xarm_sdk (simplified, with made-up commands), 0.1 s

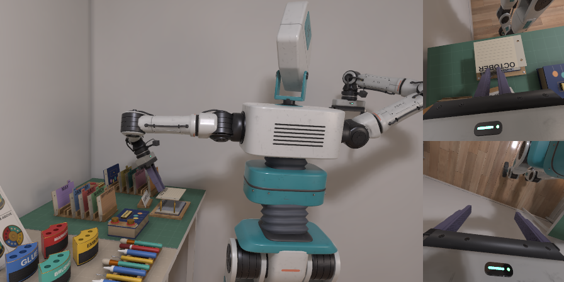R 285 -335 375, 0 0 -100, 0 100 0, 128. L 337 465 89, -10 -49 -87, -98 21 0, 18. Base. Camera -1027 360 561, 98 -8 -17, -7 -100 6
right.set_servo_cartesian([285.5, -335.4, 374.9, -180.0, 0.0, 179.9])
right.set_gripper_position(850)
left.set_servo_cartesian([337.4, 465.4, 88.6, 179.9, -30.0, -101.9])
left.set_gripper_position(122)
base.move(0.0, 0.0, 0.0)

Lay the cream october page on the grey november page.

left.set_servo_cartesian([336.6, 466.1, 81.6, 180.4, -30.3, -102.1])
left.set_gripper_position(2)
